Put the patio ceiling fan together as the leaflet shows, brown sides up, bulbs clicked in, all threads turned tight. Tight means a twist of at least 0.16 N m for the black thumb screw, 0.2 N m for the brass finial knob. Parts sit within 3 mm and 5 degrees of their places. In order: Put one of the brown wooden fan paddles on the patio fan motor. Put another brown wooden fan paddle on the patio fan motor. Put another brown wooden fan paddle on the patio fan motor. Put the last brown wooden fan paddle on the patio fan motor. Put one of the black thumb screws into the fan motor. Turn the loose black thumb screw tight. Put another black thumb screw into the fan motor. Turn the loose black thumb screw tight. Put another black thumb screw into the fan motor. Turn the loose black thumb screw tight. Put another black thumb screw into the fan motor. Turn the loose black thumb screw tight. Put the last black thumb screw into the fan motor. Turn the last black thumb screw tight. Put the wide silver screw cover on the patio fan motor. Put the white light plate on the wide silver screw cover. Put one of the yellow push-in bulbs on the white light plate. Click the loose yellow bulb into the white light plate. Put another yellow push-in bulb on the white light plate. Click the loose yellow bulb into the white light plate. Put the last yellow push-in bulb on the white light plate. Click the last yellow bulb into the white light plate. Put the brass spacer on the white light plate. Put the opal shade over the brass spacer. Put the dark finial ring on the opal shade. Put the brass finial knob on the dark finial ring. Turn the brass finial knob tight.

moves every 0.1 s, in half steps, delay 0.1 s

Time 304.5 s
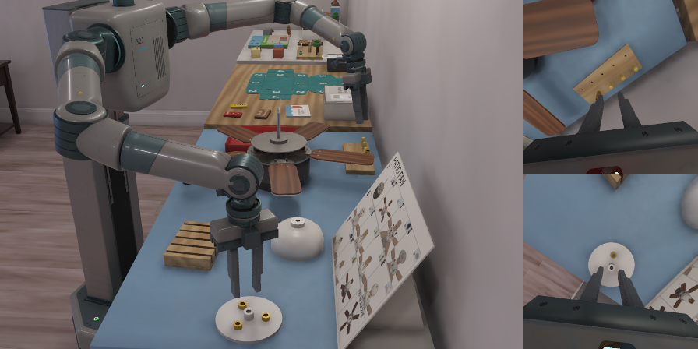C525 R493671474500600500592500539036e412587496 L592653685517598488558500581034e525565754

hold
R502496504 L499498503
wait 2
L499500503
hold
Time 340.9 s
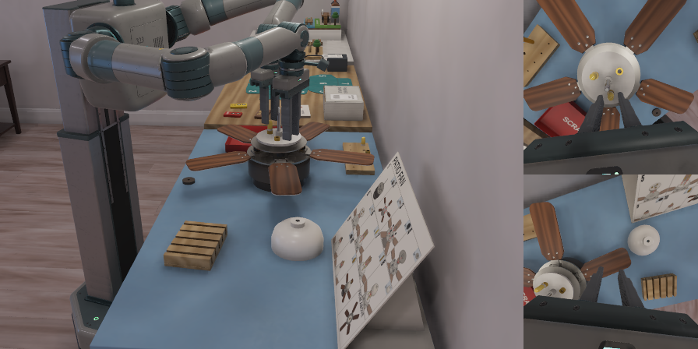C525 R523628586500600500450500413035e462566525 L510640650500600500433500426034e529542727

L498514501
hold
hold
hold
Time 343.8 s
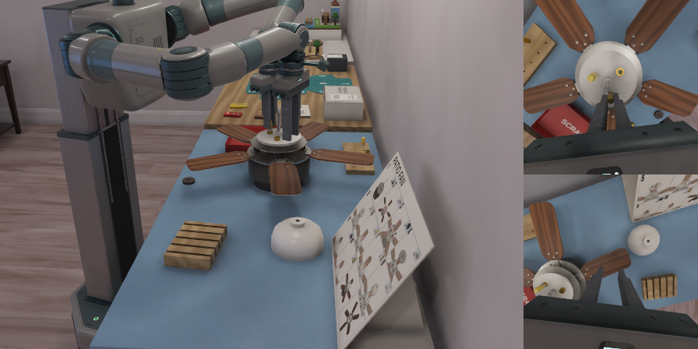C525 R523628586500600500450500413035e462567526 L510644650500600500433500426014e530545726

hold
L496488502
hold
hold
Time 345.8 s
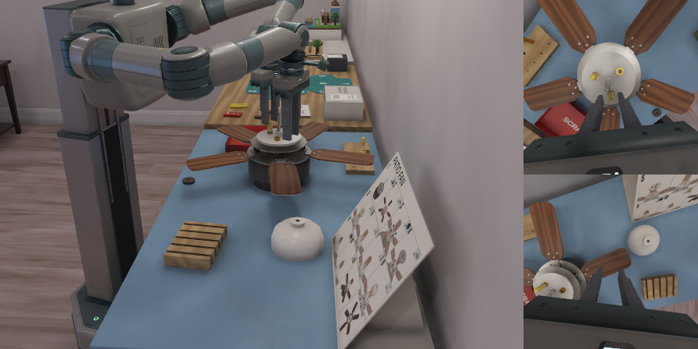C525 R523628586500600500450500413035e462566525 L510638650500600500433500426034e529542727

L518398514500516500500e477454535
L541414531503534501500e480474551
L573450552504560503500e488508563
L599486570506580504500e496536571
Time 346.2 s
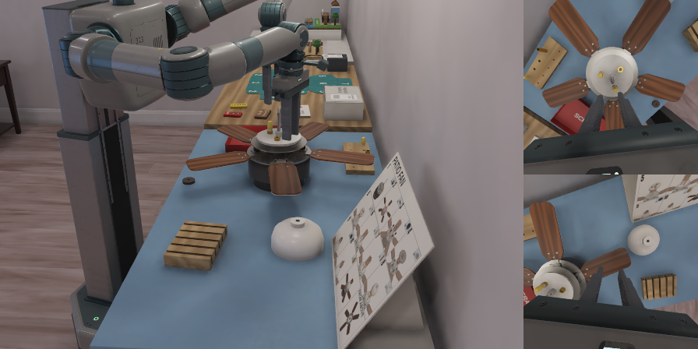C525 R522628585500600501450501413035e462566525 L514623653500600501425501434034e525533733

L616518582509592505500e501556568
L623534588510598502500e501558559
L627544591510600502500e500556551
L627548591511600499500
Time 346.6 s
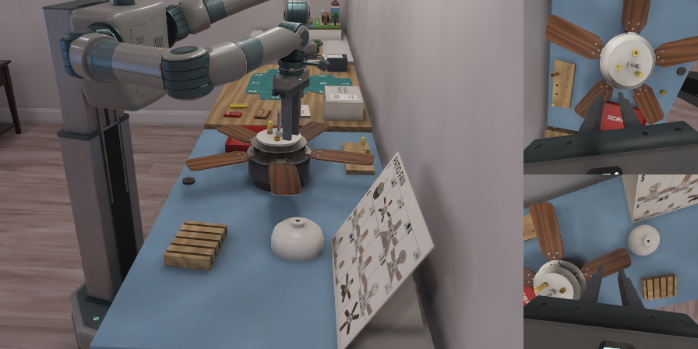C525 R523628586500600500450500413035e462566525 L533625666499600505402500479034e524540744

L628552590510600498500
L628556588509600496500
L629558587510600493500e497544532
L629560587510600493500
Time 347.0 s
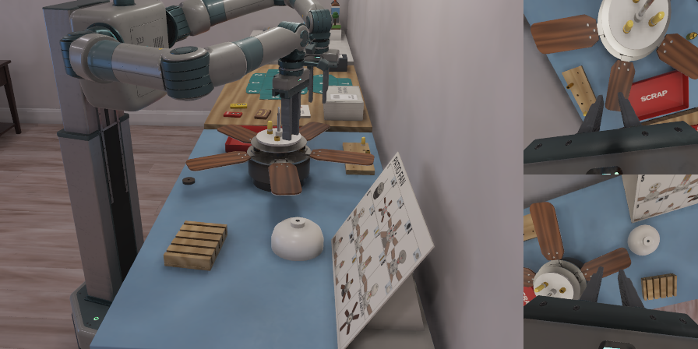C525 R523628586500600500450501413035e462566525 L554634681503600509406500534034e523549753

L631560586509602491500
L630562585506602490500
L630562583506600489500
L626560580506596489500
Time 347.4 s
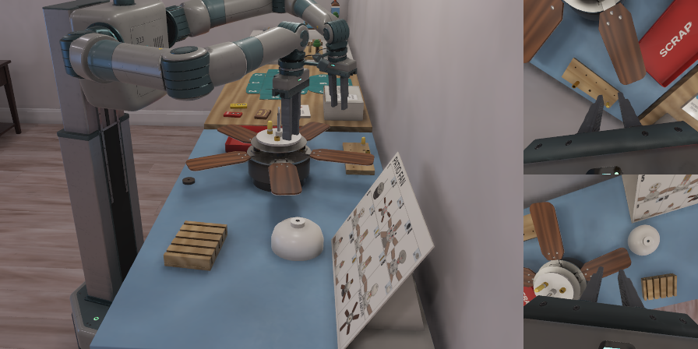C525 R523628586500600500450500413035e462566525 L575644695511599509439500579034e522556758

L607550567504582489500e499536512
L581538550503564492500
L549522528501540493500
L523510511
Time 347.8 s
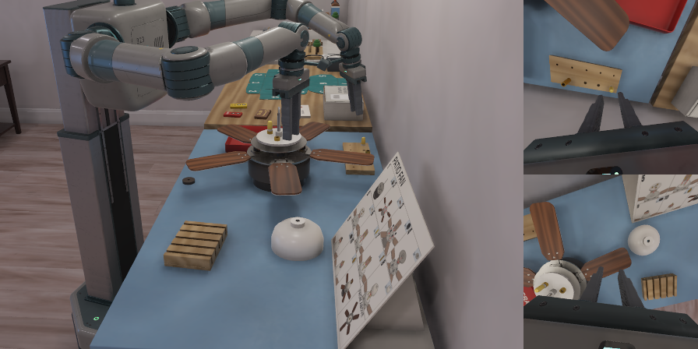C525 R523628586500600500450500413035e462566525 L592652706518598504478500598034e521562762

hold
hold
hold
hold
hold
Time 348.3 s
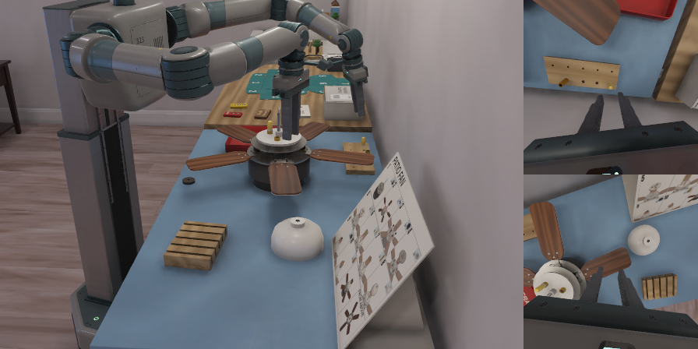C525 R523628586500600500450500413035e462566525 L594653707520598503484501599034e521563763

hold
L496496495
hold
hold
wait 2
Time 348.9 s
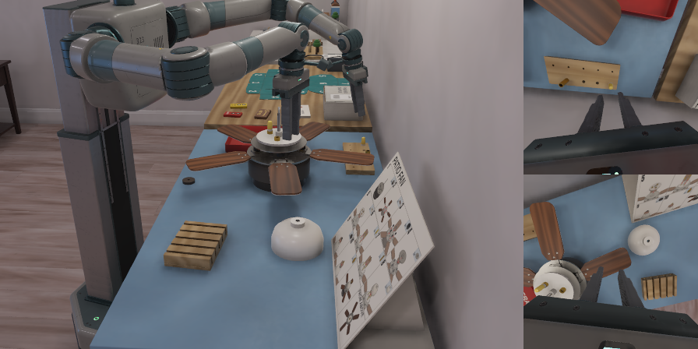C525 R523628586500600500450500413035e462566525 L594653707520598503484501599034e521563762

L504518498
L508540498502500499500
L513562500
L515572499
L516574501
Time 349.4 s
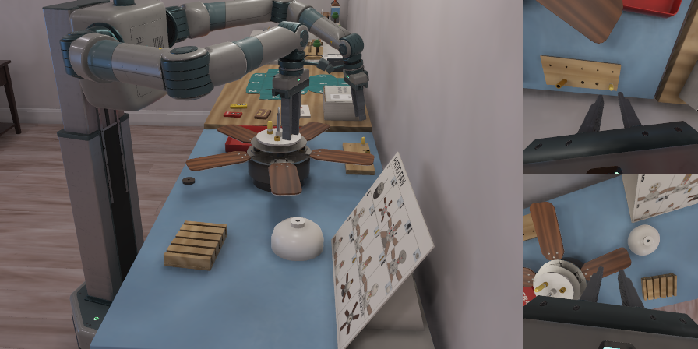C525 R523628586500600500450500413035e462566525 L595659706520598503484500599034e522566760

L514574502
L514574502
L512572501
L510562502
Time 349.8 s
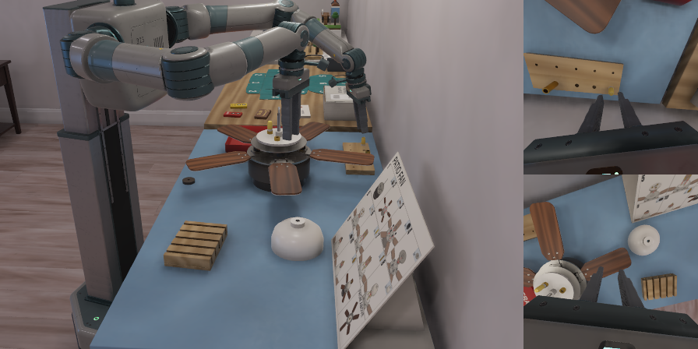C525 R523628586500600500450500413035e462566525 L598671707520598503484500599034e524573757

L507548501
L504528500
hold
hold
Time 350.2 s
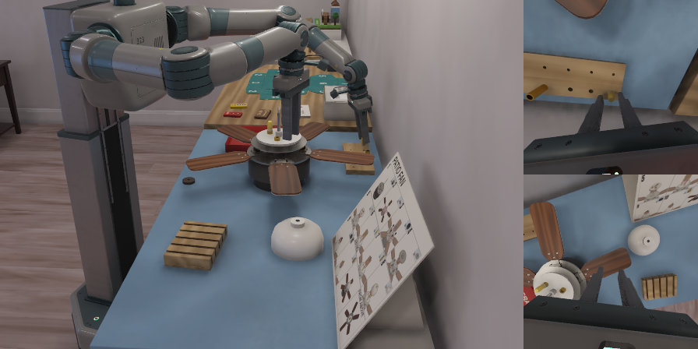C525 R523628586500600500450500413035e462566525 L600681707520598503484500599034e525578754

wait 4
L498496501
hold
hold
hold
L497496499500500500466
hold
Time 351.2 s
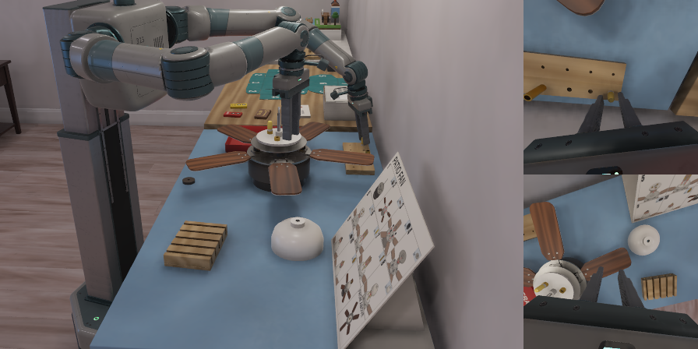C525 R523628586500600500450500413035e462566525 L600681707520598503484500599034e525579753

hold
L496498500
hold
hold
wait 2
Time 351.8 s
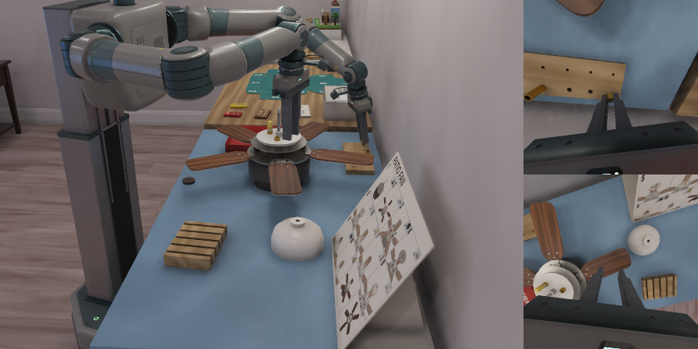C525 R523628586500600500450500413035e462566525 L600681707520598503484500599014e525578754

L497496499
L497490499
L497484499e505492491
L497480499
L497480499
L497486499
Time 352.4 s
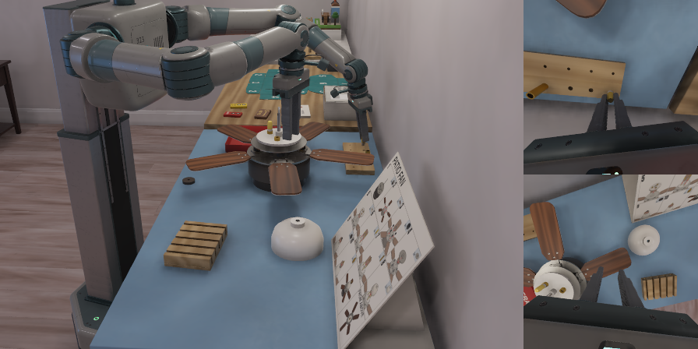C525 R523628586500600500450500413035e462566525 L600679707520598503484500599014e525577754

L497486499
L492464497
L488434497
L484404494
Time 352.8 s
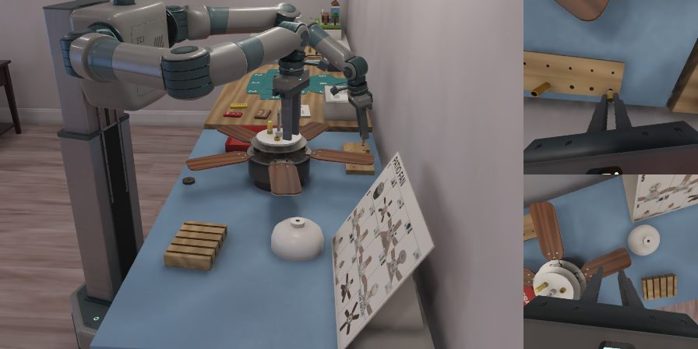C525 R523628586500600500450500413035e462566525 L600676707520598503484500599014e525576754

L480390485500506500500
L473386451500520500500
L463392411501536502500e506448480
L448402376503552501500e512450464
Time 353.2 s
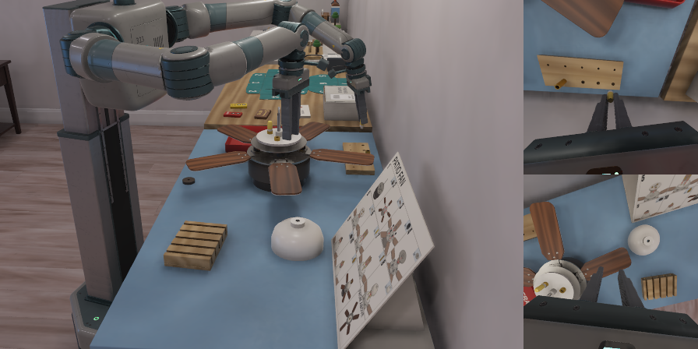C525 R522628586500600500450500413035e462566525 L596659703521598502490500599014e523568759

L436414360502562499500e514454456
L423424355500568500500e516460450
L413430357500570500500
R496498502500500500500 L401436361499574503500
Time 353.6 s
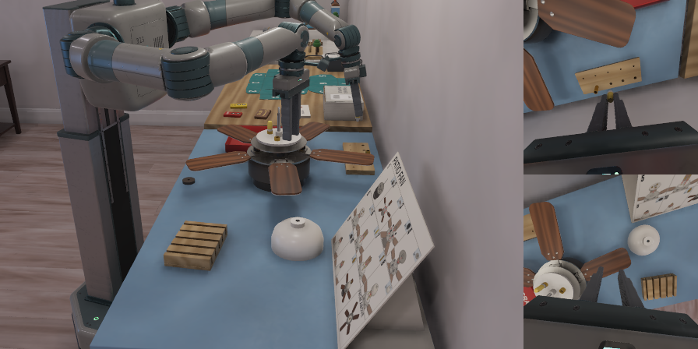C525 R523628586500600500450500413035e462566525 L587645681521598496524499597014e525560753

L392440365498576501500
R497498499 L381444375498578501500
L372448383500578500500e509470454
L359450394501578502500
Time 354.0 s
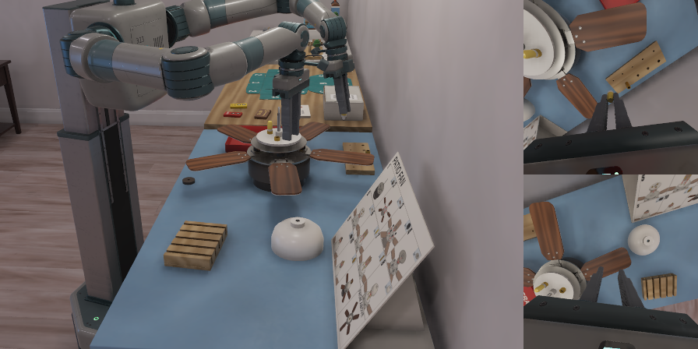C525 R523628586500600500450500413035e462566526 L570636659517598487563499578014e527555746

L351454404501578502500
L341462416499578503500
L335470427498578501500e506482457
L331480441498576501500e506484457
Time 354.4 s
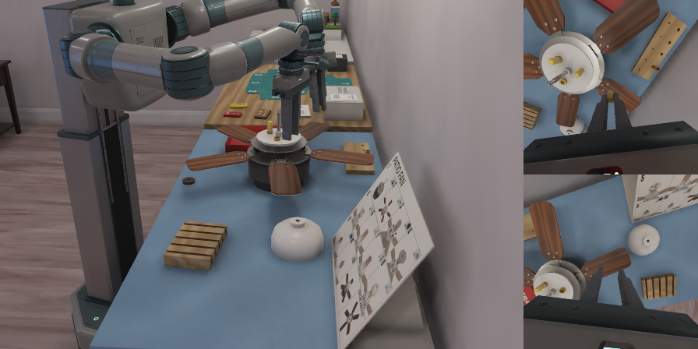C525 R522628586500600500450500413035e462566525 L546629643510598482590499543014e528550739

L332492453501572502500
L359510467501558502500
L393524480501542502500
L436524490499526503500
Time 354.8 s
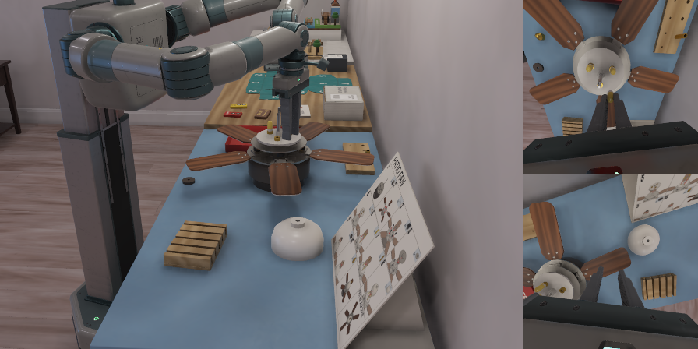C525 R522628586500600500450500413035e462566525 L521628635502598480600499507014e529547732

hold
hold
hold
hold
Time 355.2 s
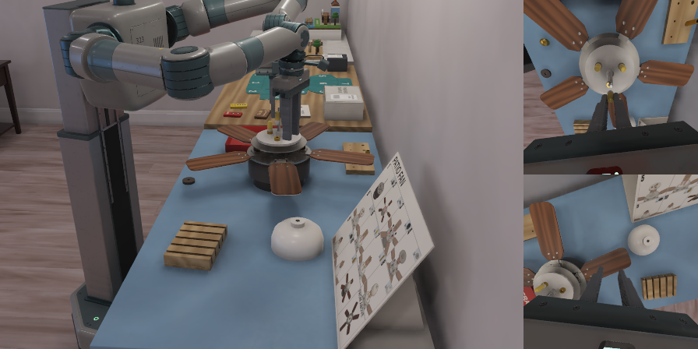C525 R523628586500600500450500413035e462566525 L515631634500598479600500498014e530549730

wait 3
L498500501
hold
L498500501
hold
hold
L498516501
L497534499
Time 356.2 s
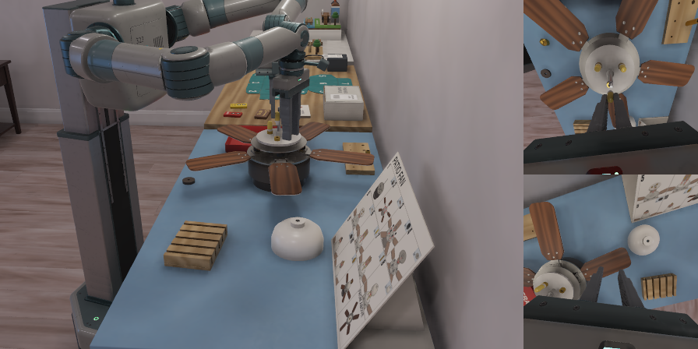C525 R522628586500600500450500413035e462566525 L515631634500598479600500498014e530550730

L497542499
L497538499e505522487
L498532501e504516494
L498530501
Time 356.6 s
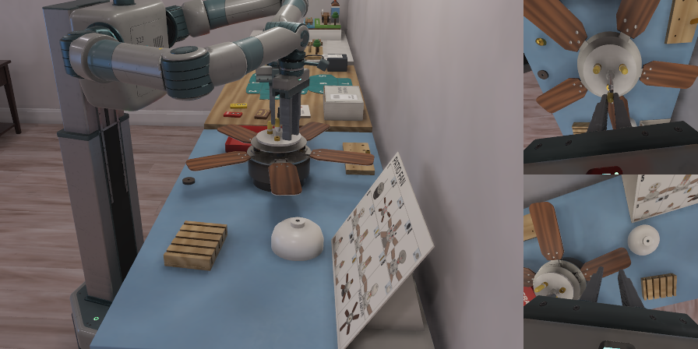C525 R523628586500600500450500413035e462566525 L515637634499598479600500498014e531553729

L498530501
L498528501
L498520501
hold
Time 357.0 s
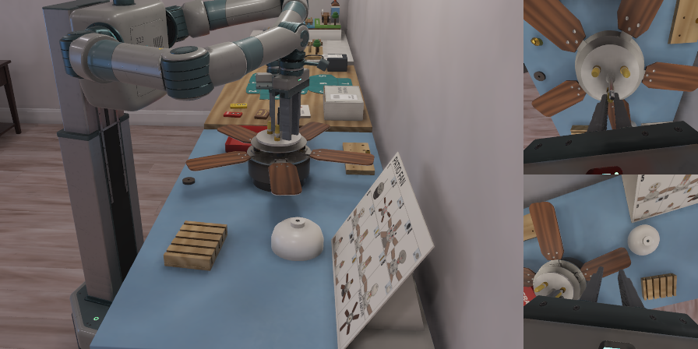C525 R522628586500600500450500413035e462566525 L515642634500598479600500498014e532556729

hold
hold
hold
L498500501500500500520
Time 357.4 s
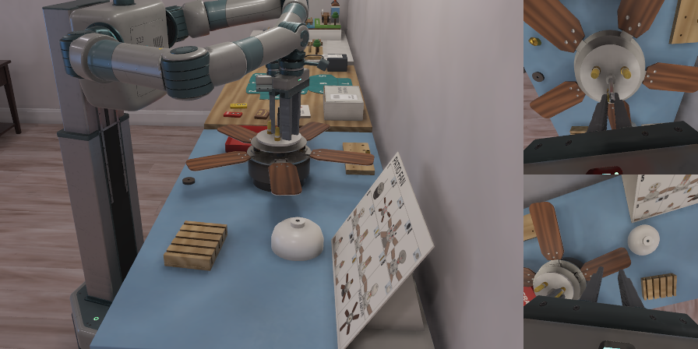C525 R522628586500600500450500413035e462566525 L515643634500598479600500498014e532556729

hold
hold
hold
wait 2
L496486502
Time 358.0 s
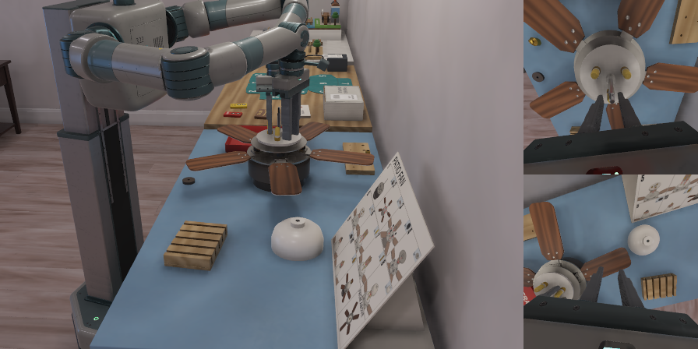C525 R522628586500600500450500413035e462566525 L515643634500598479600500498034e532557729

L498464505
L498442510506498499500
L498432510513494500500
L497440508524488500500
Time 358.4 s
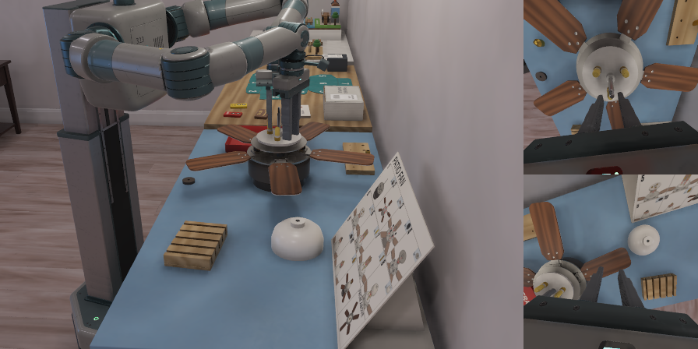C525 R523628586500600500450500413035e462566525 L515638635500598480600500499034e531554729

L496460502533482500500e496444420
L497478499533482500500
L497488499524488500500
L498494501
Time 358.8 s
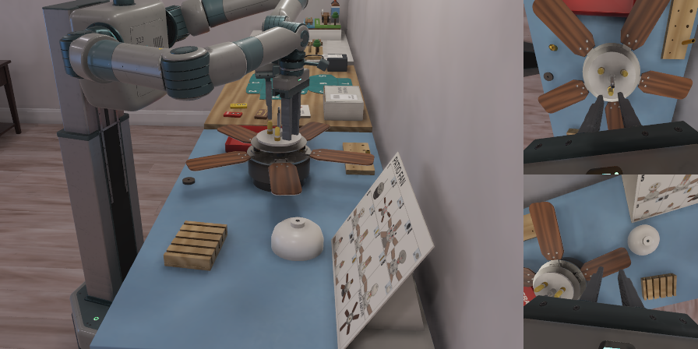C525 R522628585500600500450500413035e462566526 L515631635500600497600500508034e530545720

hold
hold
hold
hold
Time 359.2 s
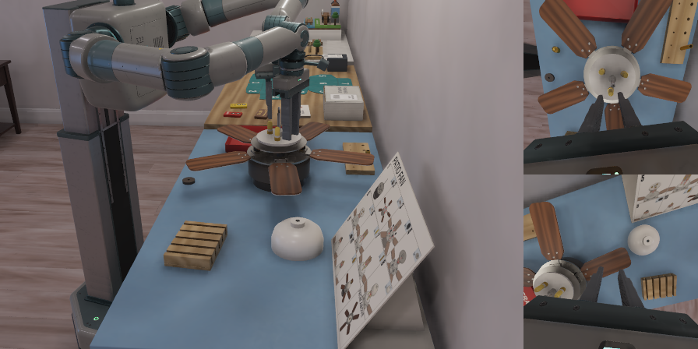C525 R522628586500600500450500413035e462566525 L515631635501600500600499509034e530543716

hold
L498520501
L498538501499500503500
L498550501
L500546500
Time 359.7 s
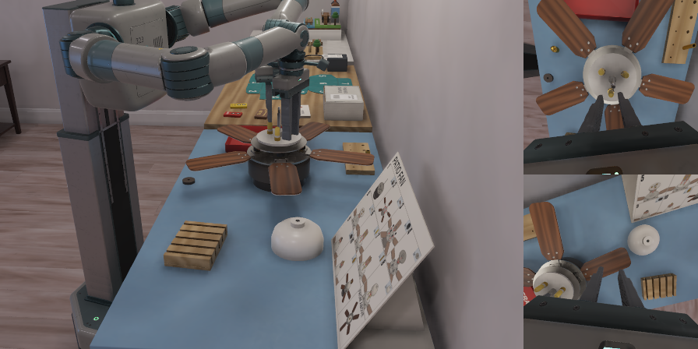C525 R522628586500600500450500413035e462566525 L515635635500600500600500509034e531545716

L498544501
L498538501
L496528502
hold
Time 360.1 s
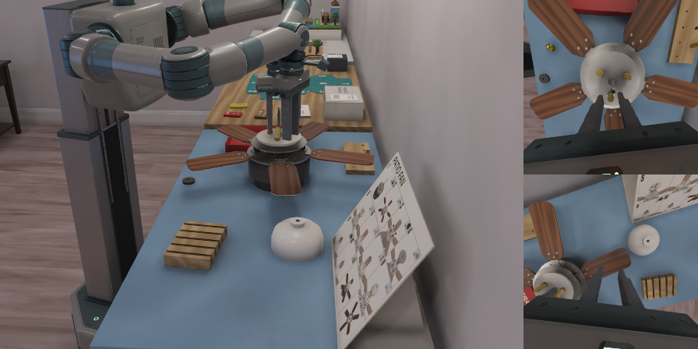C525 R522628586500600500450500413035e462566525 L515642635499600500600501509034e532551715

hold
hold
L498498501500500500466
hold
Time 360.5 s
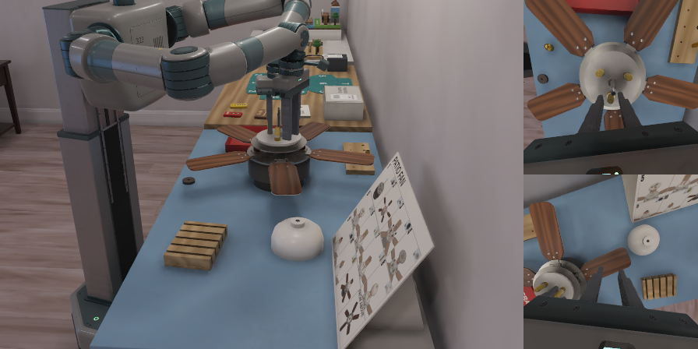C525 R522628586500600500450500413035e462566525 L515643635499600500600501509034e532552715

hold
hold
hold
L498500501
hold
L498502501
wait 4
L498506501
L498512501
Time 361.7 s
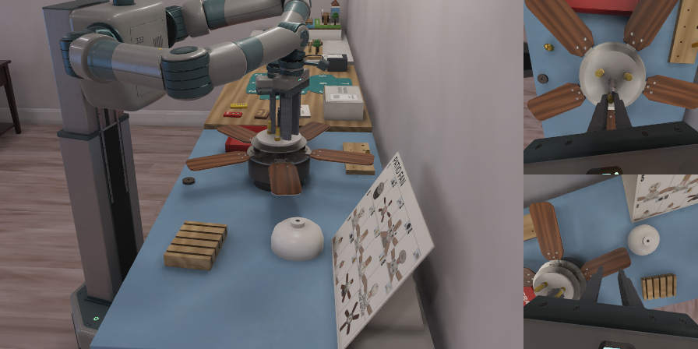C525 R522628586500600500450500413035e462566525 L515643635499600500600501509014e532552715

L498518501e502508495
L497524504
L499528503
L499532503500500500500
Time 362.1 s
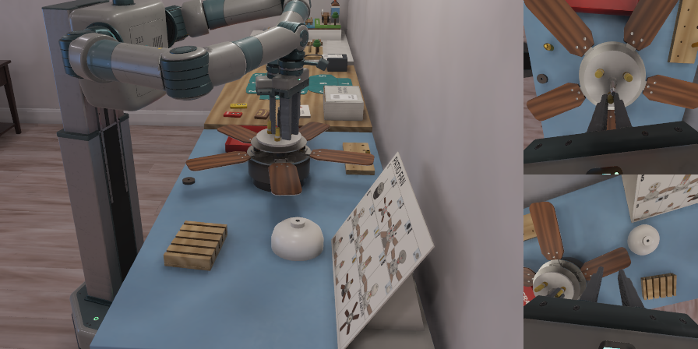C525 R522627586500600500450500413035e462566525 L515643635500600500600500509014e532552715

hold
hold
L497522504
L497512504
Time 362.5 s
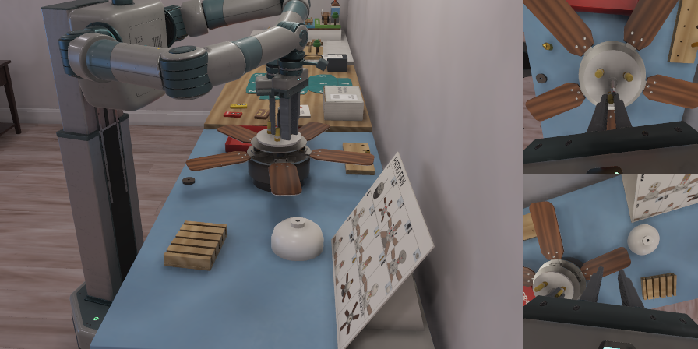C525 R522627586500600500450500413035e462566526 L515644635500600499600500509014e532552715

L497502504
L497494504
L497492504
L497490504
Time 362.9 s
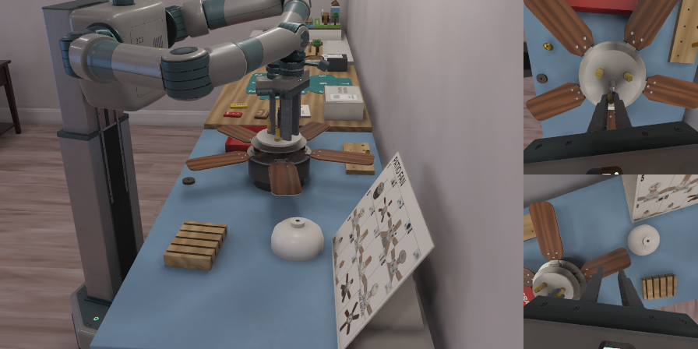C525 R523628585500600501450500413035e462567526 L515644635500600500600500509014e532552715

hold
R496498502
hold
L499496503
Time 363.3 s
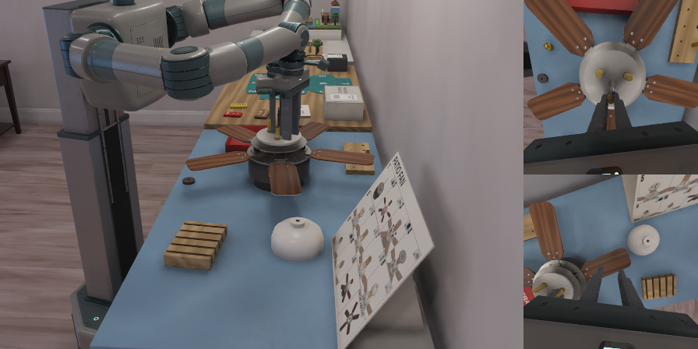C525 R522627585500600500450500413035e462566525 L515643635500600499600501509014e532551715

hold
hold
R500514480500506500500 L499502503
R499530456500512500500 L499506503
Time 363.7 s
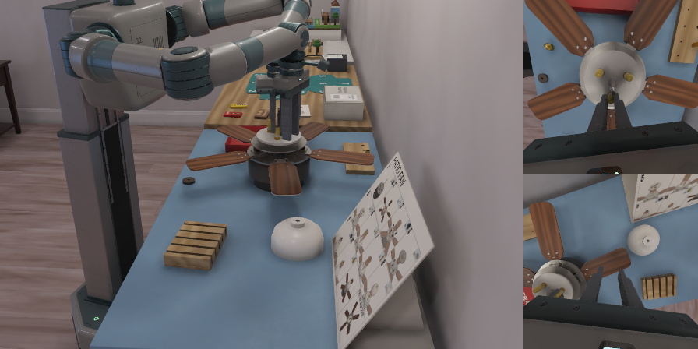C525 R522628585500600500450500413035e462566525 L515643635499600499600501509014e532551716

R501554422500520500500
R504572396500526500511 L499504503502500499520
R504584381500530500500
R506588376500532500520
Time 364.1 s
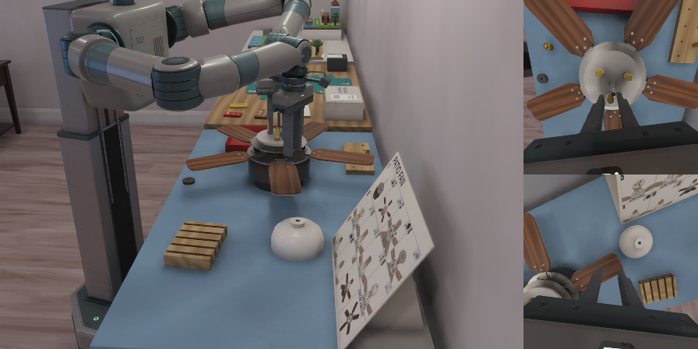C525 R523637573500600501441500420046e458571521 L515644635499600499600501509034e532552715

R503588375500532500500
R503584379497530499505 L498494501
R502570397497526499500 L498468501
R503554421497520499500 L498436501
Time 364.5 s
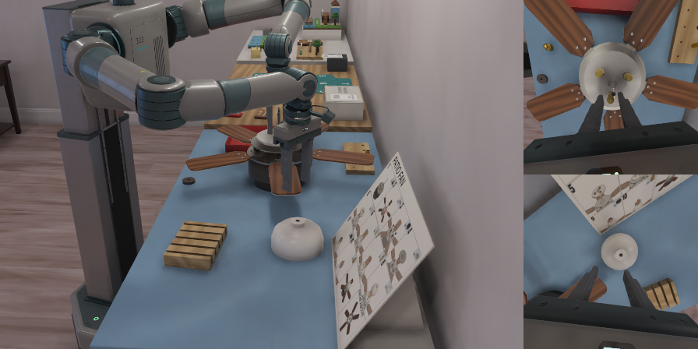C525 R525651553499600501427500431060e450579514 L515643635500600500600500509034e532552715

R500532453 L498406501e486444509
R499514478499506498500 L503392505500498500500e483436515
L527392514497484499500
L557408528496468500500
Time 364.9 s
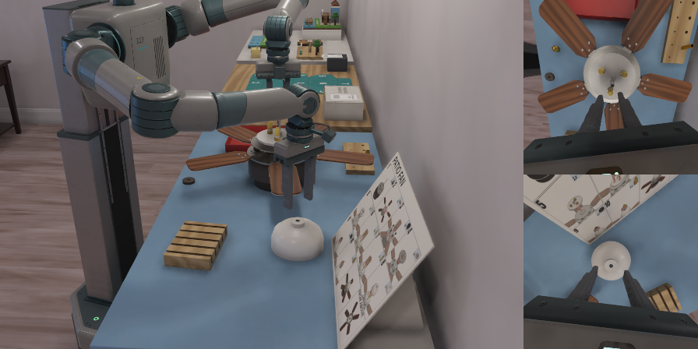C525 R525657544500600501423500437060e446582512 L516629635500600500599500510034e530544717

L597450543493446499500
L628494557490432498500
L647532563489422496500e498532576
L653552567490420494500
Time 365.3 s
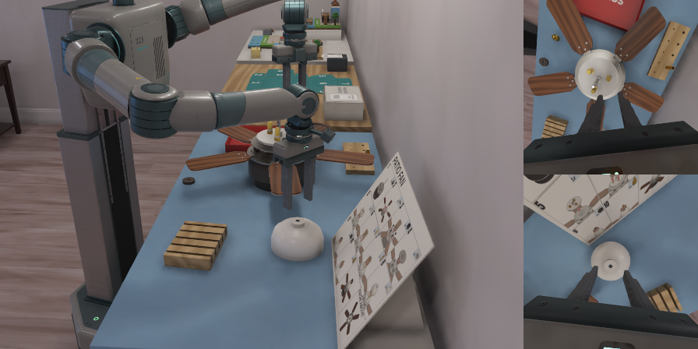C525 R525657544500600501422500437060e446582512 L532621642501600495592501539034e528540727

L651562568491418491500
L651568568490420489500
L651572566492420488500
L649578567494420487500e507550514
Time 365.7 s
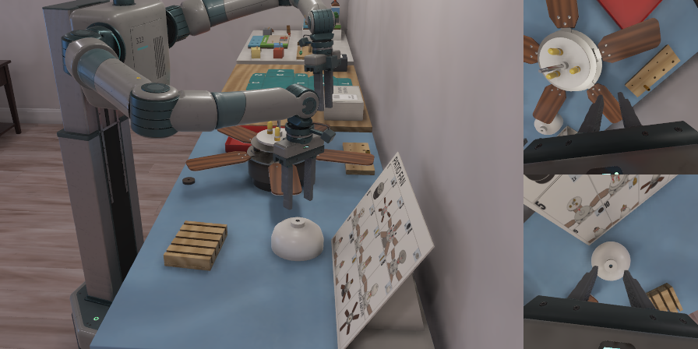C525 R525657544500600500422500437060e446582512 L557631653508599492565501576034e528547738

L646578566494422487500e510546498
L641578564496426486500
L619566555497438488500
L591552543499452489500
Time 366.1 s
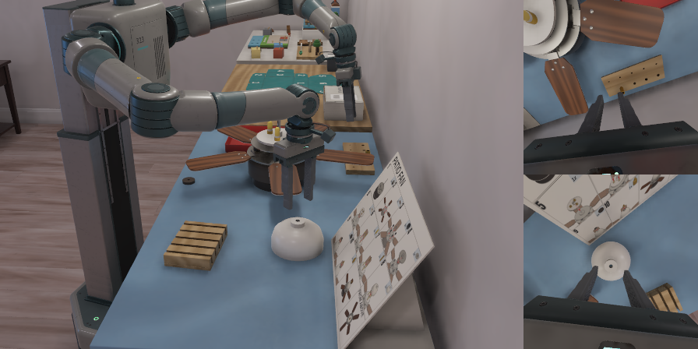C525 R525657544500600500422500437060e446582512 L581644664516599495527501596034e529555740

L554532525499470494500
L526514512500484496500
hold
hold
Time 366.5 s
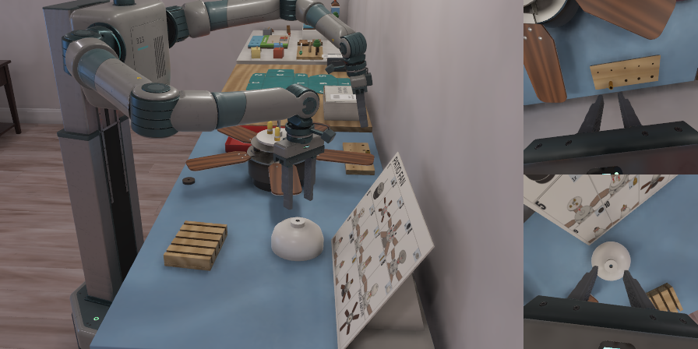C525 R525657544500600500422500437060e446582512 L590650668520598497510501599034e530559738

hold
R498520501 L504520500
R500542500 L511542499
R498562501 L515564499501502497500
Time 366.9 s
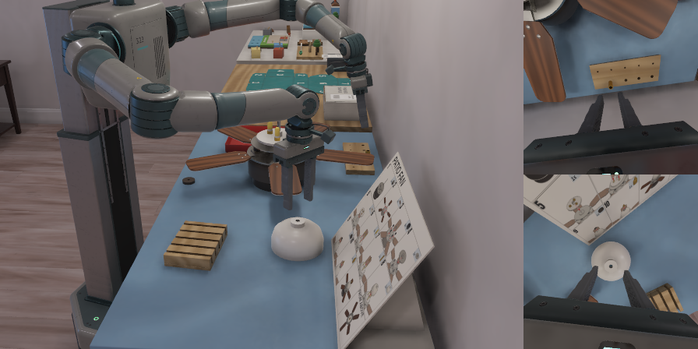C525 R525658544500600500422500437060e446582512 L590651668520598498510500600034e530559738

R500568500 L517572499
R497562499 L515576499
R498550501 L513576500
R498530501 L513576500
